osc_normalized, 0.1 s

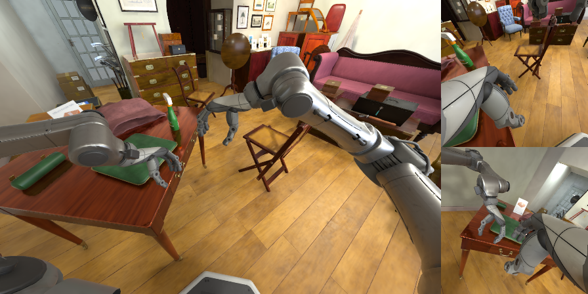R 480 86 889, -11 25 -96, 26 94 22, 59, tips 12 13 134, 25 89 135, 6 89 135, -12 89 131. L 423 228 748, -12 -39 -91, -99 10 8, 59, tips 12 -13 134, 25 -88 135, 6 -89 135, -11 -89 131. Base. Head 9 41. Camera 136 15 1152, 75 11 -66, 15 -99 0

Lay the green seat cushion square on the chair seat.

[0.002, -0.002, -0.001, 0.000, 0.000, 0.000, -0.14, 0.000, 0.000, 0.000, 0.000, 0.000, 0.000, 0.000, 0.000, 0.000, 0.000, 0.000, 0.000, 0.000, 0.000, 0.000, 0.000, 0.000, 0.000, -0.15, 0.000, 0.000, 0.000, 0.000, 0.000, 0.000, 0.000, 0.000, 0.000, 0.000, 0.000, 0.000, -0.108, 0.045, 0.023, 0.000, 0.000]
